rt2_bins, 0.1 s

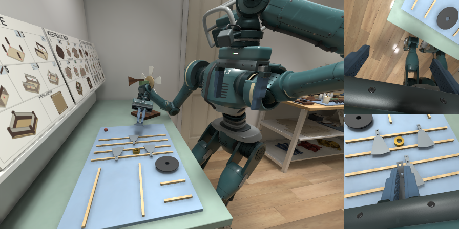R 433 -178 889, 38 67 -64, 92 -32 21, 10. L 331 301 1116, 0 -1 -100, 0 -100 1, 110. Base. Camera 665 569 1209, -46 -82 -34, -88 48 4

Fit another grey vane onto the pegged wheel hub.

0 108 123 134 144 114 129 254 128 128 128 128 128 128 0 128 128 128
